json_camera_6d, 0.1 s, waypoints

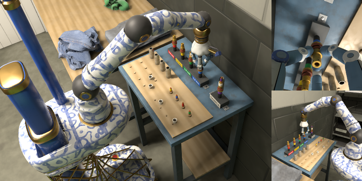R 308 -123 1399, 14 66 74, -96 27 -6, 16, tips 0 -16 146, 14 8 146, -14 9 146. Base. Camera 1101, -14 -66 -74
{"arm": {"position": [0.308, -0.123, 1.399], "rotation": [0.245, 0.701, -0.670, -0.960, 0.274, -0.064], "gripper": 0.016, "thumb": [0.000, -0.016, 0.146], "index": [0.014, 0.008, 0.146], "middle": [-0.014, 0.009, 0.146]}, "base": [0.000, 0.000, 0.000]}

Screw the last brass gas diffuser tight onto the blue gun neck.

{"arm": {"position": [0.307, -0.123, 1.400], "rotation": [-0.418, 0.719, -0.556, -0.898, -0.232, 0.375], "gripper": 0.001, "thumb": [0.000, -0.010, 0.143], "index": [0.005, 0.003, 0.141], "middle": [-0.005, 0.002, 0.141]}, "base": [0.000, 0.000, -0.001]}
